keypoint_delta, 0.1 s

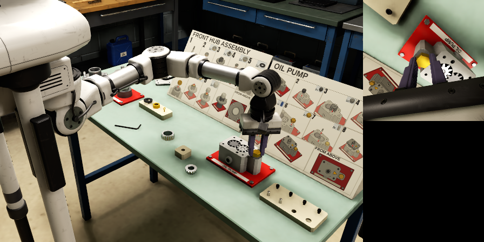R 232 630 887, 0 100 0, -100 0 -7, 23. Base. Camera 717, 0 51 86, 100 -1 0

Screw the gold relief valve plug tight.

R501500499476500490525500513 B500500500
